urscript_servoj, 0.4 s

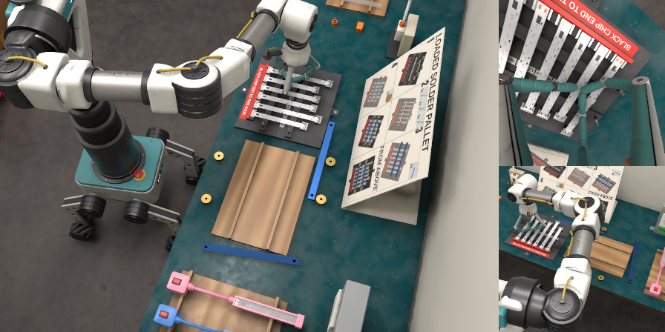R joints 98 3 -106 79 99 -75 -8, 608 116 -3, -5 1 -100, 14 99 1, 6, tips 0 -16 167, 4 2 166, -6 5 167. Torso joints 284. Base. Camera 674 -793 1253, -10 45 -89, 99 15 -4
servoj([1.7140, 0.0553, -1.8529, 1.3845, 1.7219, -1.3077, -0.1316])
rq_move(246)
set_thumb([0.000, -0.016, 0.167])
set_index([0.004, 0.002, 0.166])
set_middle([-0.006, 0.005, 0.167])
set_torso([0.284])
set_base([0.000, 0.000, 0.0000])

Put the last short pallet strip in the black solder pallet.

servoj([1.7119, 0.0537, -1.8542, 1.3827, 1.7200, -1.3061, -0.1328])
rq_move(248)
set_thumb([0.000, -0.014, 0.165])
set_index([0.006, 0.004, 0.166])
set_middle([-0.006, 0.004, 0.165])
set_base([0.000, 0.000, -0.0001])
